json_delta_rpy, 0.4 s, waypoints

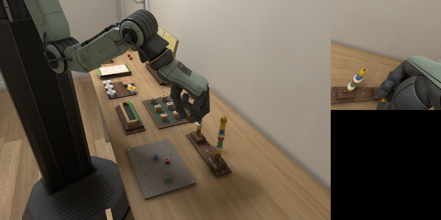R 594 198 152, 0 0 -100, 82 58 0, 6, tips 20 43 148, 31 68 150, 8 68 150, -14 52 67. Camera 979 -216 528, -64 55 -54, 65 76 0

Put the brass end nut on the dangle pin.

{"arm": {"position": {"x": 10.1, "y": 43.4, "z": 35.5}, "rotation": {"roll": 0.1, "pitch": 0.3, "yaw": 14.7}, "grip": 0.00, "thumb": {"thumb_x": 1.1, "thumb_y": 7.8, "thumb_z": -2.3}, "index": {"index_x": -1.0, "index_y": -4.6, "index_z": -1.5}, "middle": {"middle_x": -0.3, "middle_y": -2.9, "middle_z": -1.8}, "ring": {"ring_x": 0.0, "ring_y": 0.1, "ring_z": 0.0}}}
